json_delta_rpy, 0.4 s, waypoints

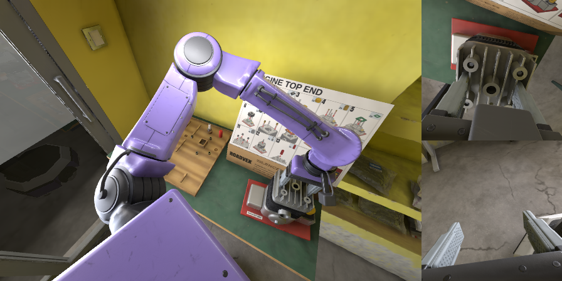R -100 -287 486, -82 0 -57, 0 100 0, 94. L 437 28 1023, 1 0 -100, 45 -89 1, 69. Base. Head 48 50. Camera 104 57 1490, 43 47 -77, 74 -68 0

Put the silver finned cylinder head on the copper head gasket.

{"right": {"position": {"x": -0.7, "y": 0.0, "z": -0.2}}, "left": {"position": {"x": -0.7, "y": -0.3, "z": -2.1}, "rotation": {"roll": 0.0, "pitch": -0.1, "yaw": 0.0}, "grip": 0.62}, "base": {"forward": 0.0, "left": -0.1, "turn_left": 0.0}}
